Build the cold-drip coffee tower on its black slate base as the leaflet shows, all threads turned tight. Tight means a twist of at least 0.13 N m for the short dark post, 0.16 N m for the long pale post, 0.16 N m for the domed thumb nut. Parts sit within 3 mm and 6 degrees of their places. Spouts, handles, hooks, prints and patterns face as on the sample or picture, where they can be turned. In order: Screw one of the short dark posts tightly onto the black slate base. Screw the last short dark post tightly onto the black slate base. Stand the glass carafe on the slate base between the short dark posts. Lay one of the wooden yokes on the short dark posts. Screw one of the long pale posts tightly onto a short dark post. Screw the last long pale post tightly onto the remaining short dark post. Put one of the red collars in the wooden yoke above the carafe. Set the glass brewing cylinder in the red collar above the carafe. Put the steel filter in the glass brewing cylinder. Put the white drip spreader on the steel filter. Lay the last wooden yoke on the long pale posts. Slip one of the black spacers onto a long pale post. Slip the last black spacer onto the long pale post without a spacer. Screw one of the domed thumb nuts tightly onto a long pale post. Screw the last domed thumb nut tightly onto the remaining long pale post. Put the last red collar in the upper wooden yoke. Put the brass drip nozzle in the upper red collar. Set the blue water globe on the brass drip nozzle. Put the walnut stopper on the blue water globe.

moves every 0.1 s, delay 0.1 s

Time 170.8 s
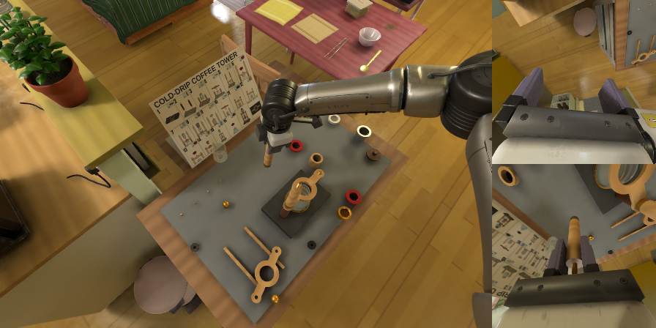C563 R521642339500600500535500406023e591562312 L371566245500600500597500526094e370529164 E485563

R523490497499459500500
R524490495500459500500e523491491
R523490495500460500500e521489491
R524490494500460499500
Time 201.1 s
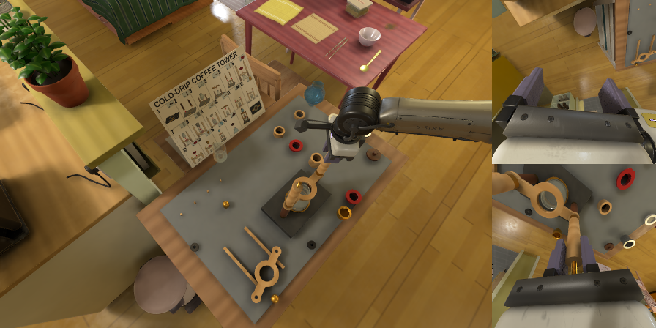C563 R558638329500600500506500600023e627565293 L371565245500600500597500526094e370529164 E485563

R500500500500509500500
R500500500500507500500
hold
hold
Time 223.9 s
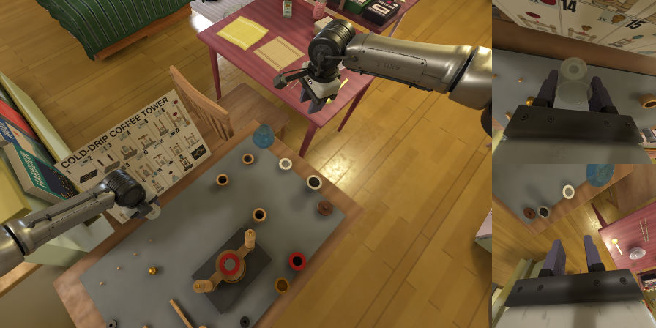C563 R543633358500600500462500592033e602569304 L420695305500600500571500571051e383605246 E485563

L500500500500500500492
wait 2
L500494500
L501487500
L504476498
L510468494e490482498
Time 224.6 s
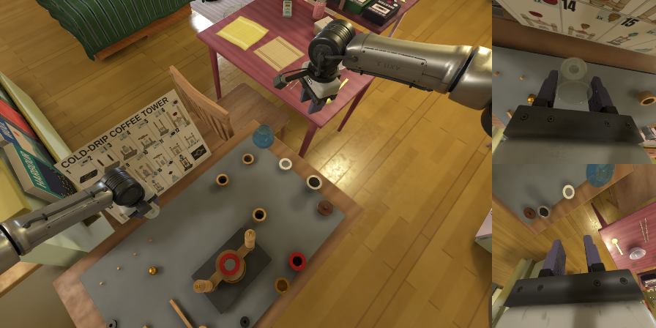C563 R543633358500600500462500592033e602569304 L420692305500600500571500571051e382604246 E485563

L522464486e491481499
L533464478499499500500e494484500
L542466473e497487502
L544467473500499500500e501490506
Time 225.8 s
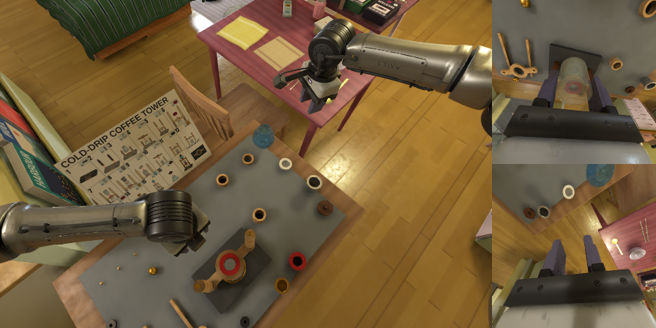C563 R543633358500600500462500592033e602569304 L470649273500600500568500574051e389591258 E485563

L541483474e537501526
L534494478
L524510484
L515521491500499500500
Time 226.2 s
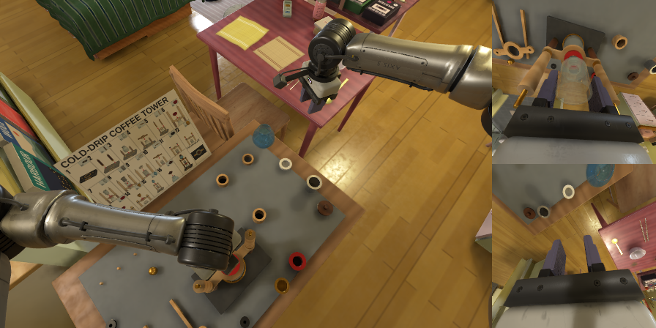C563 R543632358500600500462500592033e602569304 L486643263500600501567500574051e403591269 E485563

L507522496
L502517499
L499509500
hold
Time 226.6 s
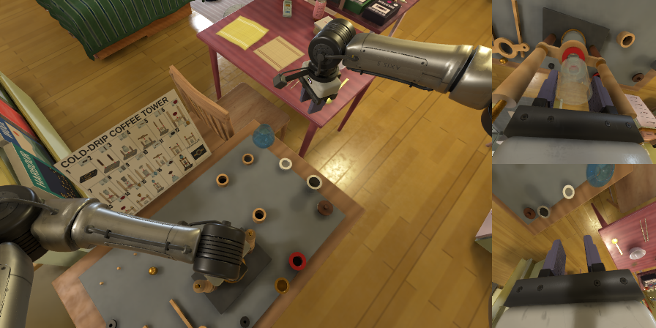C563 R543633358500600500462500592033e602569304 L489652261500600500567500575051e408598269 E485563

hold
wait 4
L500504500
L500507500
L500510500
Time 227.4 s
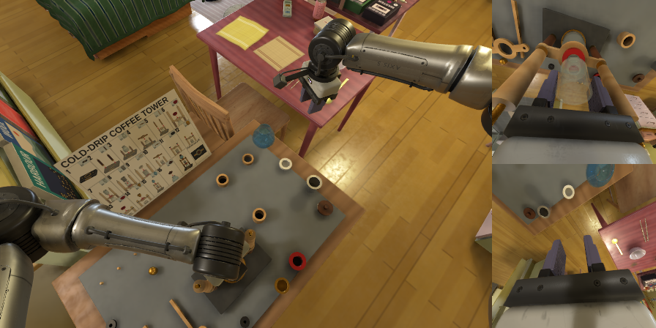C563 R543633358500600500462500592033e602569304 L489653261500600501567500575051e408599269 E485563

L500511500
L500513500
L500514500
L500512500
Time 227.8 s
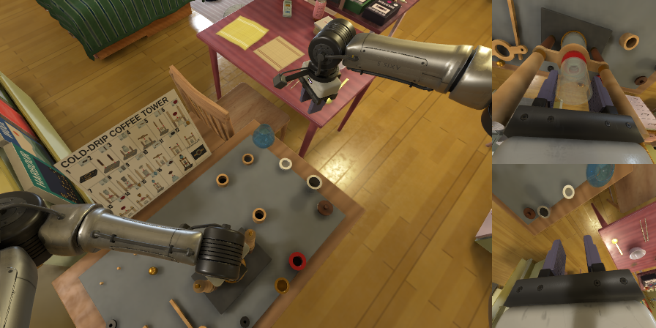C563 R543633358500600500462500592033e602569304 L489658261500600500567500575051e408602268 E485563

L500509500
hold
hold
hold
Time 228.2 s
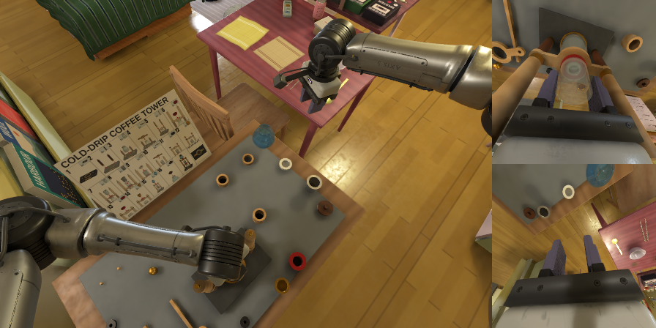C563 R543633358500600500462500592033e602569304 L489661261500600500567500575051e408604267 E485563

hold
hold
L500502500500500500510
hold
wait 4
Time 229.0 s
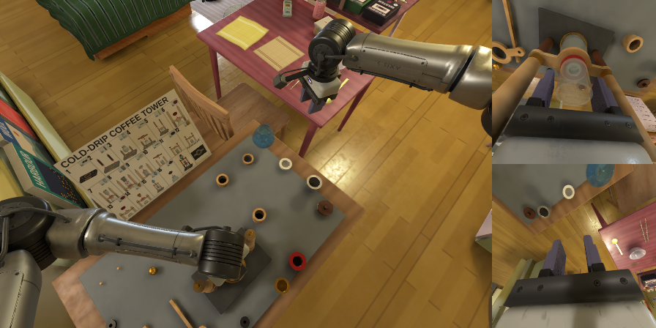C563 R543633358500600500462500592033e602569304 L489662261500600500567500575061e408604267 E485563

hold
hold
R501505498500500500536 L500494500e500493503
R503511495 L500488500
R505520490 L499480501
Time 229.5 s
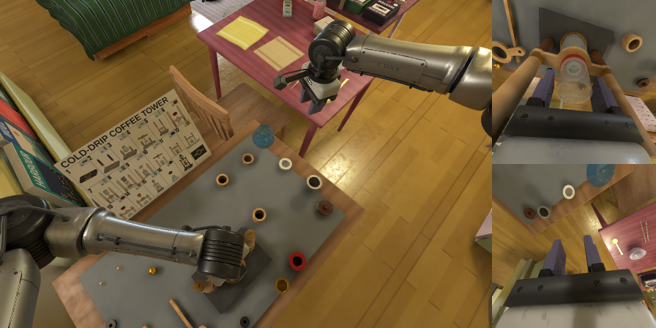C563 R543634358500600500462500592033e602569304 L489660261500600500567500575061e408603267 E485563

R508529486500499500500 L497473503500501500500
R510539481 L489468511500504500500
R511545478 L480468521499506500500
R512549477500499500500 L471471530499508500500
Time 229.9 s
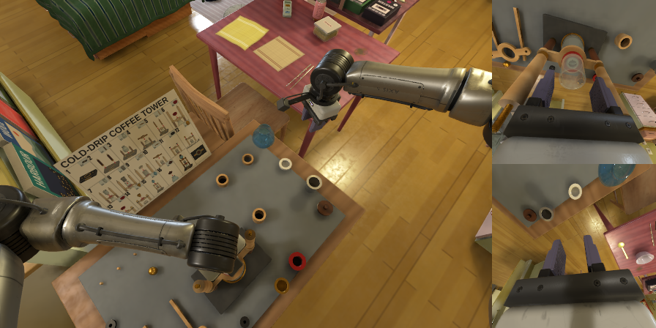C563 R547648351500600500461500592035e606575302 L485648264500600500569500572061e405596268 E485563

R513551476 L466473535500510500500
R513551475500499500500e508519493 L462474535500511500500e468469483
R513551475e507518493 L458473531500512500500
R512549477500499500500 L454473524500512500500
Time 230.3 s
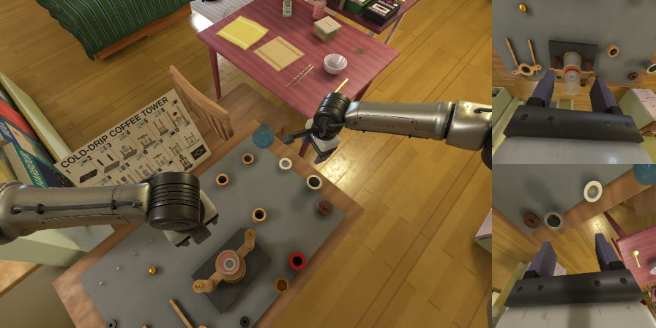C563 R552669341500600500460500591069e611584299 L470637279500600500579500561061e393583263 E485563

R512547477500499500500 L452473516500512500500
R511540480 L450473511500512501500
R509533484500499500500 L448474507500511501500
R506523489 L449474503500511500500
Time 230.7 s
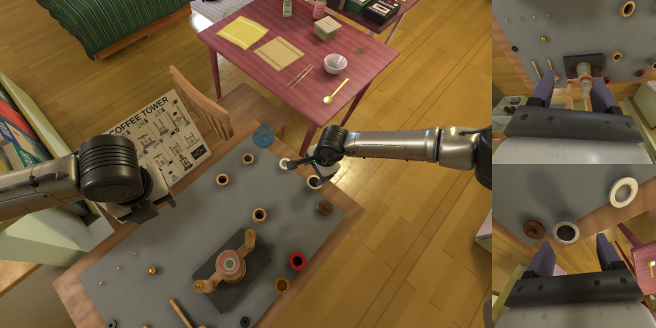C563 R557688331500600500459500591069e612592296 L449625285500600500589500546061e378574250 E485563

R503515493 L451475500500511500500
R502507497 L457479498500509500500e480487466
L465484497500507501500
L475489498500505501500
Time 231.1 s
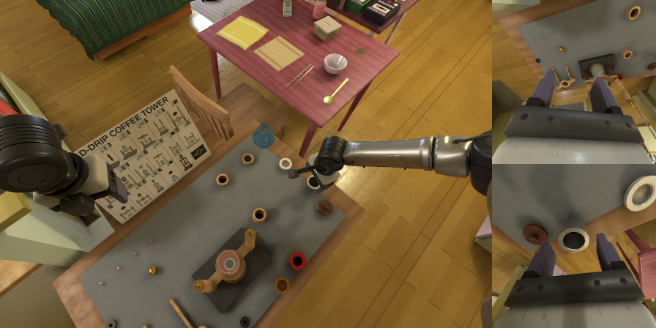C563 R558694329500600500458500591069e612596295 L430615285501600500594499533061e368568234 E485563

L485493498500503500500
L493496499500502500500
hold
hold
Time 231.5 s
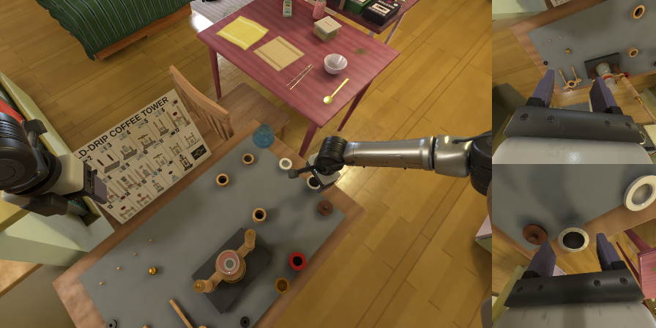C563 R558694329500600500458500591069e612596295 L424612285500600500596500528061e365567228 E485563

hold
R500506500
R500512499
R500514499
R500512500
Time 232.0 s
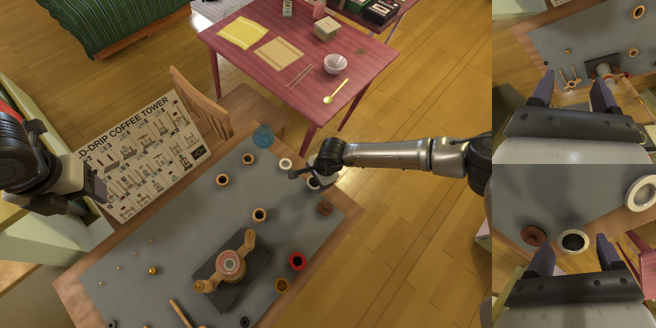C563 R559696329500600500458500591069e611598295 L424612285500600500596500528061e365567228 E485563

R500507501
hold
hold
R500500500500500500475
